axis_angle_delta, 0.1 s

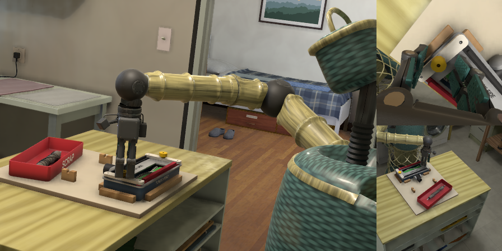R 663 119 95, -2 0 -100, 81 -59 -1, 51. Camera -547 1063 575, 70 -68 -22, -67 -73 11

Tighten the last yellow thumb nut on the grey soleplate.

position: 0.0 0.0 0.0; rotation: 0.00 0.00 1.00 2.5
